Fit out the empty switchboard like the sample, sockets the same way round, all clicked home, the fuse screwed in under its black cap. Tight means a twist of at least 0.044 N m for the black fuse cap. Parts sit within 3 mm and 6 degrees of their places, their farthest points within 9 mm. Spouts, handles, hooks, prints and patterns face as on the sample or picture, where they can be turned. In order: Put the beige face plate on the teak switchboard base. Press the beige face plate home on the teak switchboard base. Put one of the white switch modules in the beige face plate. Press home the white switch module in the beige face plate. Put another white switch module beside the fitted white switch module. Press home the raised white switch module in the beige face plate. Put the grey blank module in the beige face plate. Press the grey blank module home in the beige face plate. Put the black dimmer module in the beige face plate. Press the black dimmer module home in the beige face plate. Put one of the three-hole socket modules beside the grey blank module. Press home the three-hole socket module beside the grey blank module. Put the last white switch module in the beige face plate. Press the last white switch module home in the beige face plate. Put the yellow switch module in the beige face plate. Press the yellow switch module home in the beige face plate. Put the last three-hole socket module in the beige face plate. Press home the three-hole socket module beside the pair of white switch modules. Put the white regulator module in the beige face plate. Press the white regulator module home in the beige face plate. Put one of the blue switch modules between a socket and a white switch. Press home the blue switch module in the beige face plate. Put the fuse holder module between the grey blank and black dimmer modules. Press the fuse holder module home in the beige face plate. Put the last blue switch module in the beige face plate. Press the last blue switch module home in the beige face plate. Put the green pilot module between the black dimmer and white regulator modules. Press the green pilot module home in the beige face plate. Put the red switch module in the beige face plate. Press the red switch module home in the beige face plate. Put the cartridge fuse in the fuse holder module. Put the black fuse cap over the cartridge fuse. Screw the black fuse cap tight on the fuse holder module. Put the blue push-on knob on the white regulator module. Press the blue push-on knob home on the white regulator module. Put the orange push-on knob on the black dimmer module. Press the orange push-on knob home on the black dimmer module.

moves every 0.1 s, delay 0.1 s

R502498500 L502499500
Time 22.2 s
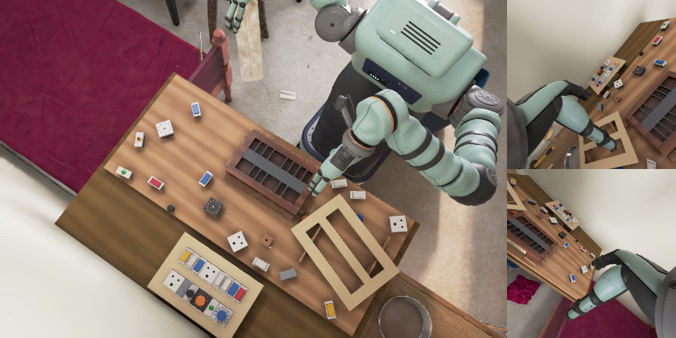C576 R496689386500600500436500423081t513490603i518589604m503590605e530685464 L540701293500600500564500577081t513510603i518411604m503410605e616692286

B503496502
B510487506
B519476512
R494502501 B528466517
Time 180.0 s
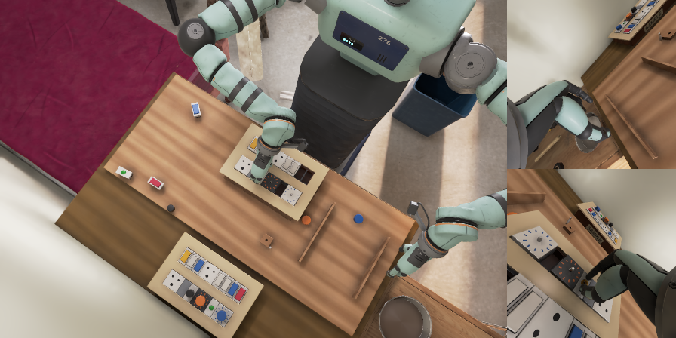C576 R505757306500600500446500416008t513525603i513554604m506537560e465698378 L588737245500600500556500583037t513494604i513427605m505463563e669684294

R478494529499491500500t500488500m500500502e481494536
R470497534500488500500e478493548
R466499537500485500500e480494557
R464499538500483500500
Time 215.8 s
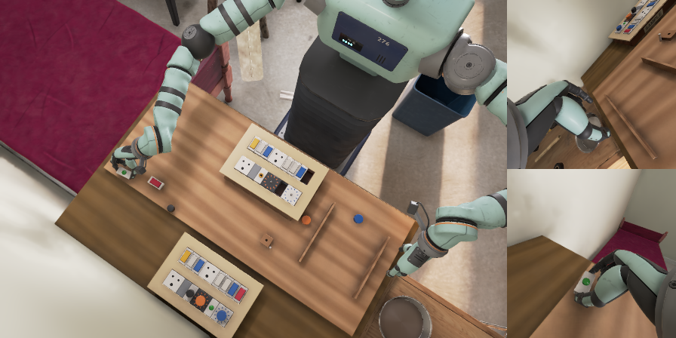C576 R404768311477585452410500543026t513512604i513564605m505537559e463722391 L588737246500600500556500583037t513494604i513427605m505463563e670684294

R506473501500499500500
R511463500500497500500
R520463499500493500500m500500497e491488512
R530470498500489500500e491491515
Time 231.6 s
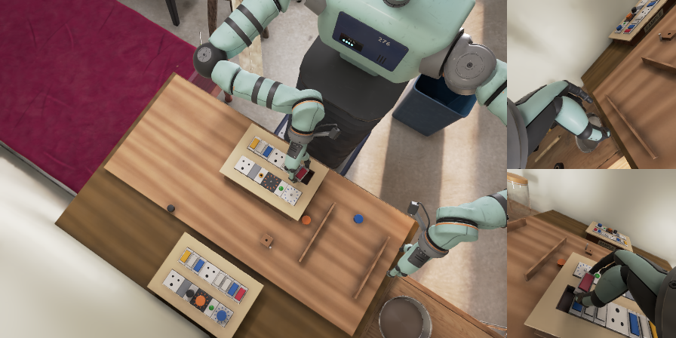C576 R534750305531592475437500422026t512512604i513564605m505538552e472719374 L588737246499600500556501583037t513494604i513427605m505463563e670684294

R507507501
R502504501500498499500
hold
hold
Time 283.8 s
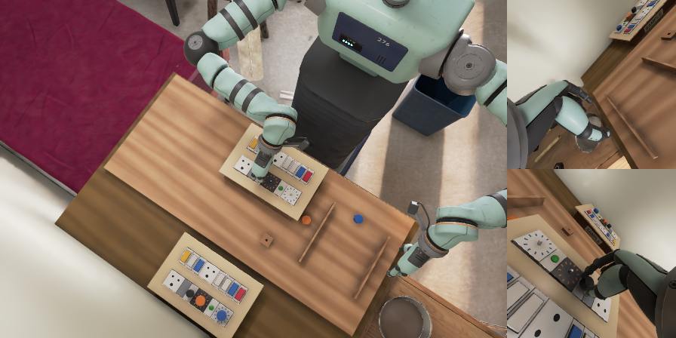C576 R506756306500600499445499417002t504528604i522547605m506538558e466715380 L588737246499600500556501583037t513494604i513427605m505463563e670684294

Rt510509497i495492496
Rt509510496i495491496
Rt508512496
Rt508512496i498489496
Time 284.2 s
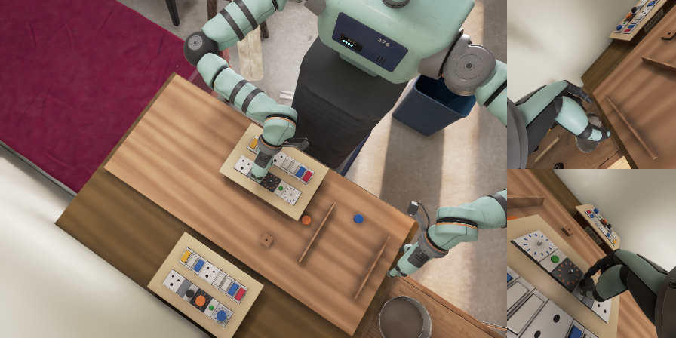C576 R506756306500600499445499417007t510525604i516551605m506538558e466715380 L588737246499600500556500583037t513494604i513427605m505463563e670684294

hold
Rt502499500i499501500
Rt501496500i499504500
Rt500495500i499504500
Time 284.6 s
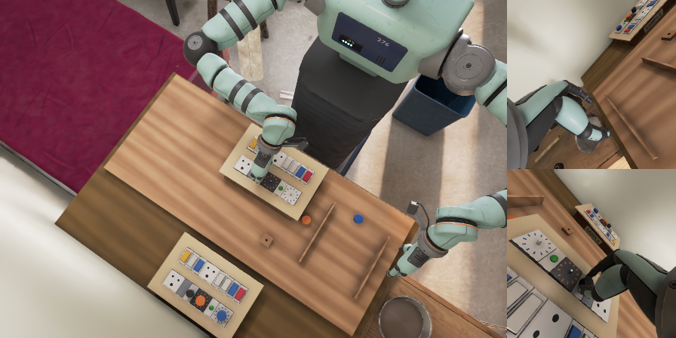C576 R505756306500600499445499417009t514524604i513554605m506538558e466715380 L588737246499600500556500583037t513494604i513427605m505463563e670684294

Rt496497499i502502499
Rt490500500i508499500
Rt487504500i512496500
Rt488506500i511494500
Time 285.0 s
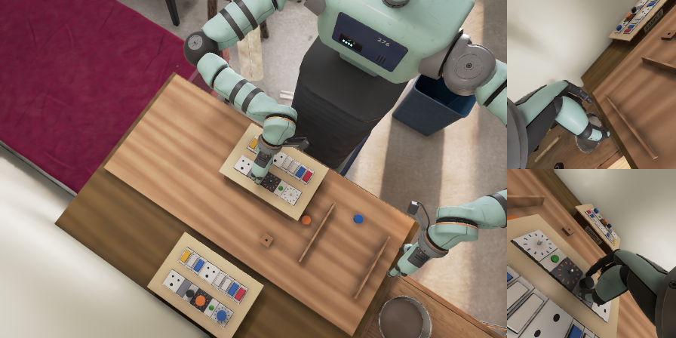C576 R506756306500600499445499417013t508521604i518556605m506538558e466715380 L588737246499600500556500583037t513494604i513427605m505463563e670684294

Rt495508499i504493499
Rt503510499i497491498
Rt509512499i494488497
Rt511508499i495491497
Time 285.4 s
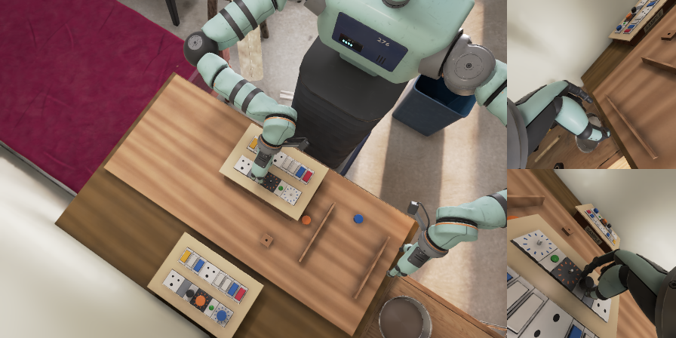C576 R505756306500600499445499417001t501529604i524547604m506538558e466715380 L588737246499600500556500583037t513494604i513427605m505463563e670684294

hold
Ri495493497
Rt510508498
Rt510509497i495492496
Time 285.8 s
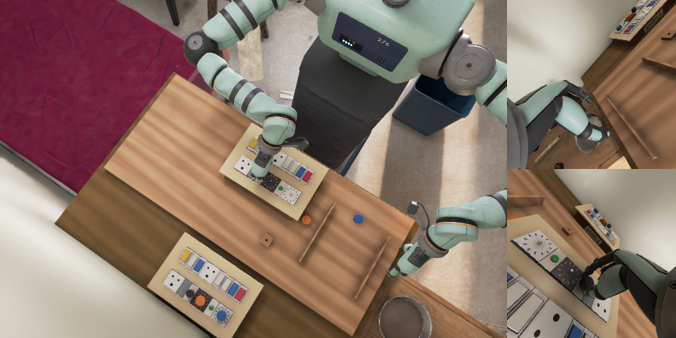C576 R506756306500600499445499417003t504528604i521548605m506538558e466715380 L588737246499600500556500583037t513494604i513427605m505463563e670684294

Rt510510496i495492496
Rt510511496
Ri497490496
Rt507512496
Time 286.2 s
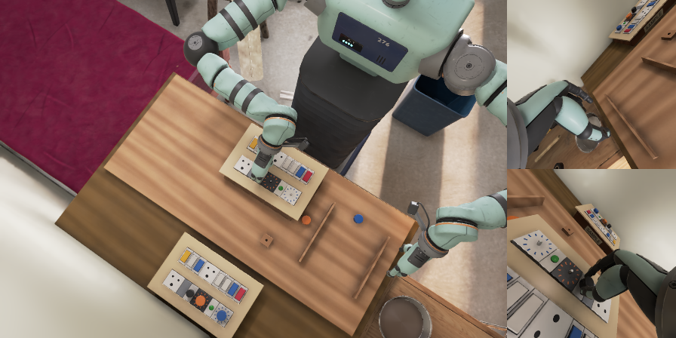C576 R505756306500600499445499417007t511526604i516552605m506538558e466715380 L588737246499600500556500583037t513494604i513427605m505463563e670684294

Rt502500500i497500500
Rt501497500i498503500
Rt501495500i499504500
Rt499496499i501503499
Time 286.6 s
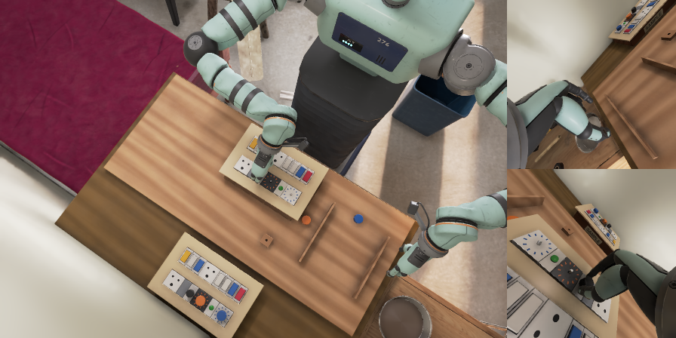C576 R505756306500600499445499417010t513524604i512555605m506538558e466715380 L588737246499600500556500583037t513494604i513427605m505463563e670684294

Rt493498499i506501499
Rt488503500i511497500
Rt487506500i512494500
Rt492507500i507493500
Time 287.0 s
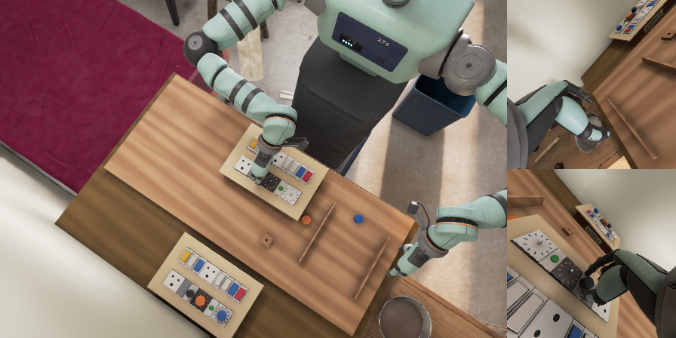C576 R505756306500600499445499417012t505522604i521555605m506538558e466715380 L588737246499600500556500583037t513494604i513427605m505463563e670684294

Rt500509500i500492499
Rt507511499i494489497
Rt510512498i494488496
Rt510507499i495493498
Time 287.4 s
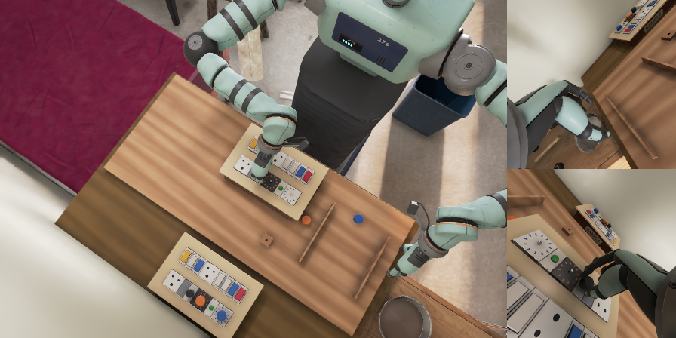C576 R506756306500600499445499417000t502529604i523547604m506538558e466715380 L588737246499600500556501583037t513494604i513427605m505463563e670684294

Rt510507498
Ri496493497
Rt510509497i496492496
Ri496492496
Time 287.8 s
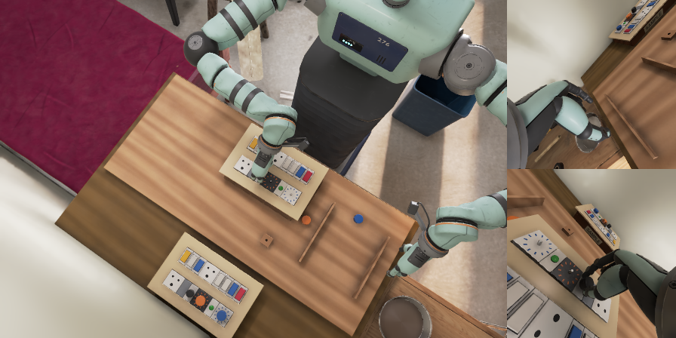C576 R506756306500600499445499417004t505527604i521548605m506538558e466715380 L588737246499600500556500583037t513494604i513427605m505463563e670684294

Rt509511496i495491496
Rt509512496i496490496
hold
hold
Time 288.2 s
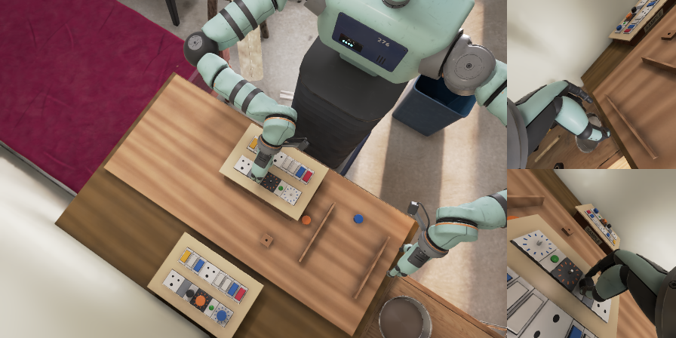C576 R505756306500600499445499417007t512525604i514552605m506538558e466715380 L588737246499600500556500583037t513494604i513427605m505463563e670684294

Rt502498500i499501500
Rt501495500i499504500
Rt500495499
Rt495497499i503502499
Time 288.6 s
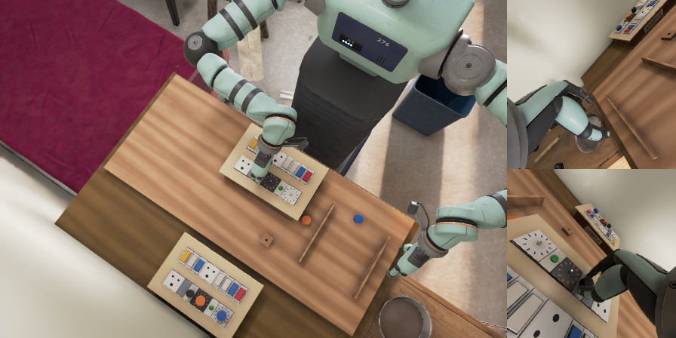C576 R505756306500600499445499417011t514523604i513555605m506538558e466715380 L588737246499600500556500583037t513494604i513427605m505463563e670684294

Rt490501500i509499500
Rt487505500i512496500
Rt490507500i510494500
Rt497508500i503493499
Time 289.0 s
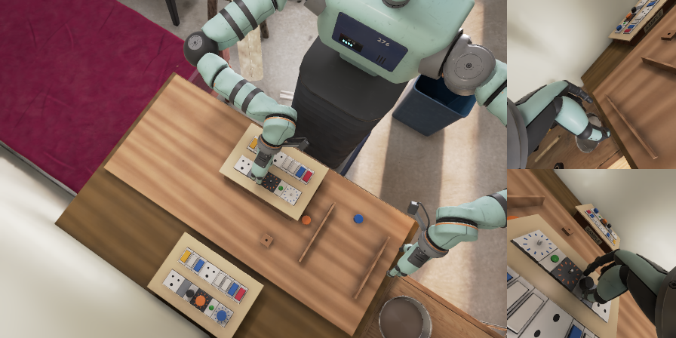C576 R505756306500600499445499417010t503523604i523554605m506538558e466715380 L588737246499600500556500583037t513494604i513427605m505463563e670684294

Rt504510499i496490498
Rt509512498i493488496
Rt510508499i495492497
hold
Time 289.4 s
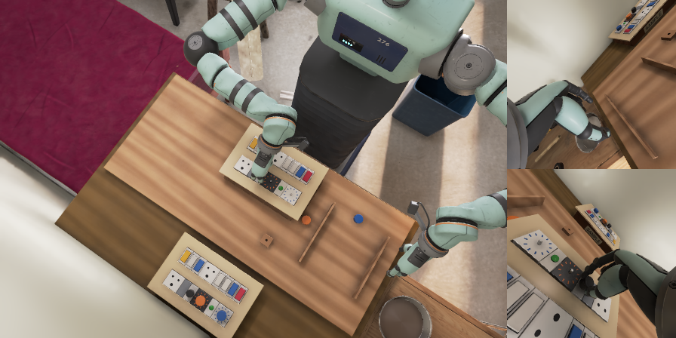C576 R506756306500600499445499417001t503529604i522547604m506538558e466715380 L588737246499600500556501583037t513494604i513427605m505463563e670684294

Rt509507498i496493497
Rt510508498
Rt510509497i495492497
Rt510510496
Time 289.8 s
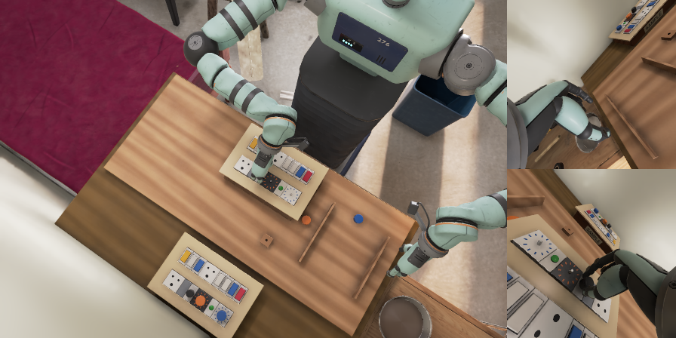C576 R506756306500600499445499417004t506527605i520549605m506538558e466715380 L588737246499600500556500583037t513494604i513427605m505463563e670684294

Rt509511496i496490496
Ri497489496
Rt506513496
Rt502500500i498501500
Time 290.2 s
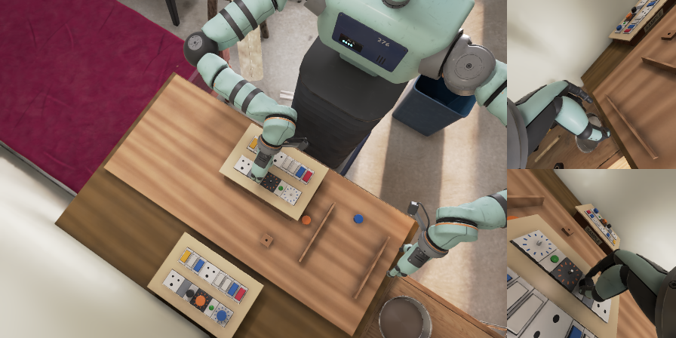C576 R505756306500600499445499417007t513525604i514552605m506538558e466715380 L588737246499600500556500583037t513494604i513427605m505463563e670684294

Rt501496500i500504500
Rt500495499i500504499
Rt497496499i502503499
Rt492499500i507500500
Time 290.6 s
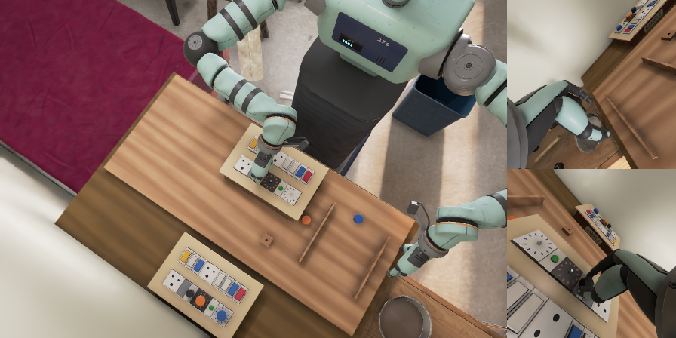C576 R505756306500600499445499417013t514522604i513556605m506538558e466715380 L588737246499600500556501583037t513494604i513427605m505463563e670684294

Rt487503500i511497500
Rt487506500i511494500
Rt494508500i506493500
Rt502510499i499491498
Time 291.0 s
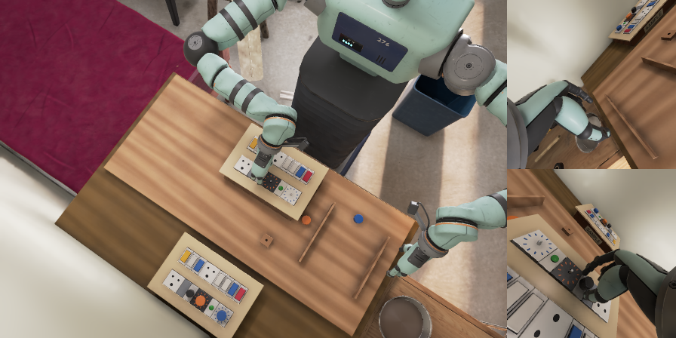C576 R505756306500600499445499417008t500524604i525553605m506538558e466715380 L588737246499600500556500583037t513494604i513427605m505463563e670684294

Rt508512499i494488497
Rt509511498i493489496
Rt510507499i495493498
Ri496493497
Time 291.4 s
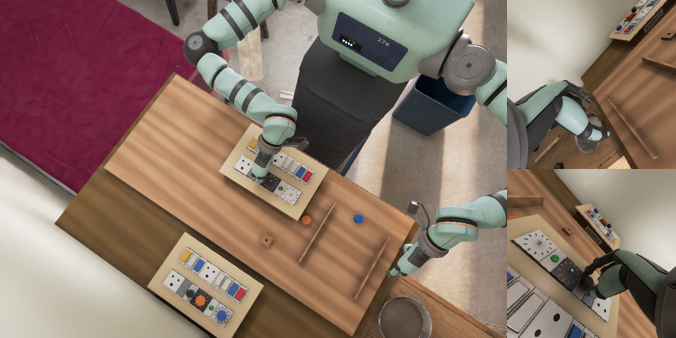C576 R506756306500600499445499417001t502529604i522547605m506538558e466715380 L588737246499600500556501583037t513494604i513427605m505463563e670684294

Rt510508498i496493497
Rt510509497i496492496
Rt510510496i496492496
Rt509511496i496490496
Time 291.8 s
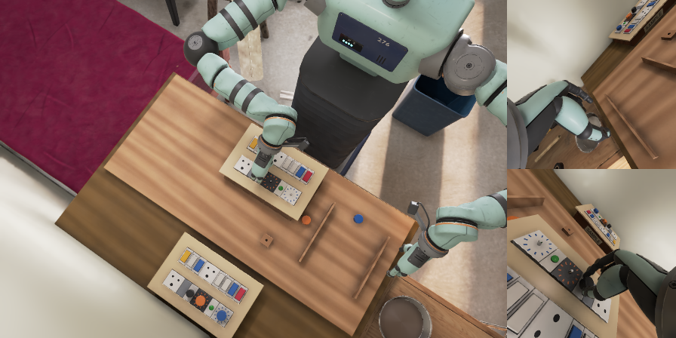C576 R506756306500600499445499417005t507526605i519550605m506538558e466715380 L588737246499600500556500583037t513494604i513427605m505463563e670684294

Rt508512496
Rt507512496i498489496
hold
Rt501498500i498502500
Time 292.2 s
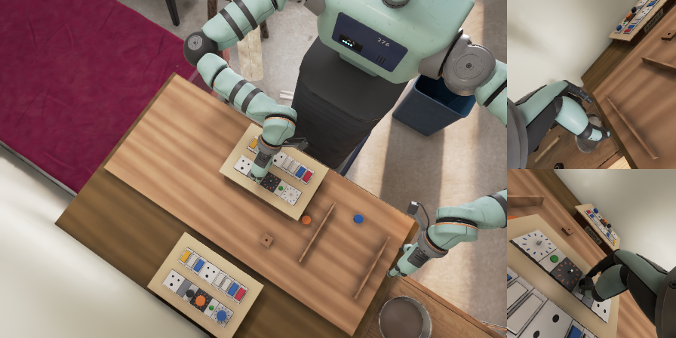C576 R505756306500600499445499417007t513526604i513552605m506538558e466715380 L588737246499600500556500583037t513494604i513427605m505463563e670684294

Rt500495500i499505500
Rt498495500i500504500
Rt494497500i505501500
Rt489501500i510498500
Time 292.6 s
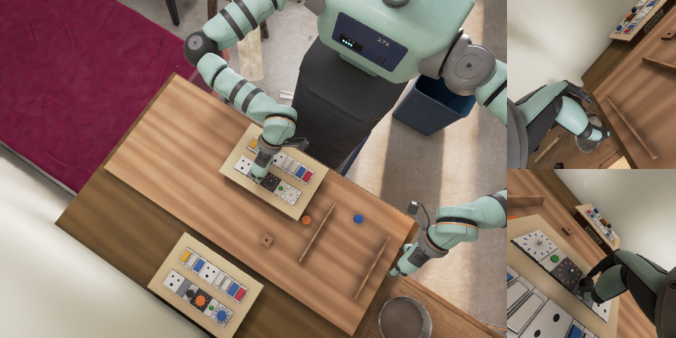C576 R506756306500600499445499417013t513521604i513557605m506538558e466715380 L588737246499600500556501583037t513494604i513427605m505463563e670684294

Rt487505500i512495500
Rt491507499i508494499
Rt499509499i502492498
Rt506511499i496489498
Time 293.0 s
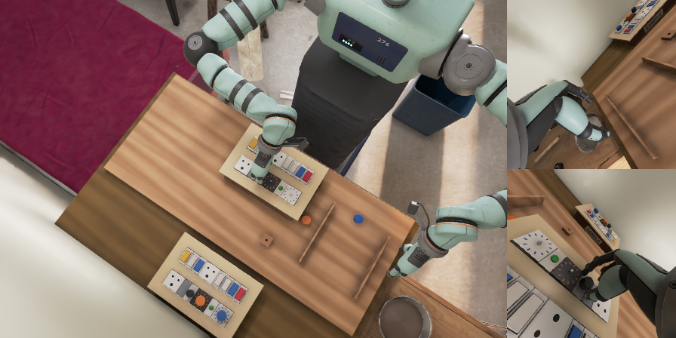C576 R505756306500600499445499417006t500526604i525551605m506538558e466715380 L588737246499600500556500583037t513494604i513427605m505463563e670684294

Rt510512499i494488497
Rt510508499i495492498
Rt510507499
R499499501t509508498i495493497
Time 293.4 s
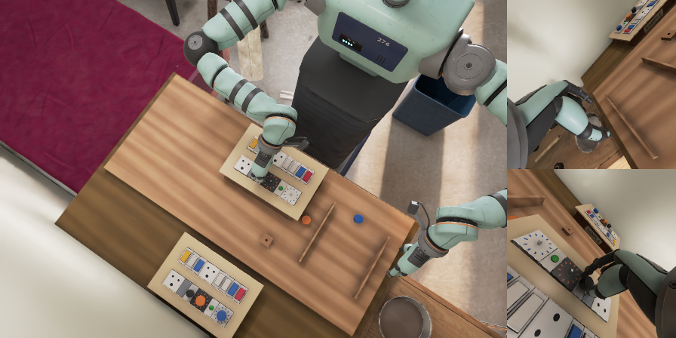C576 R506756306500600499445499417001t504529604i522547605m506538558e466715380 L588737246499600500556501583037t513494604i513427605m505463563e670684294

Rt509508497i495492496
Rt510510497
Rt510511496i496491496
Ri496490496
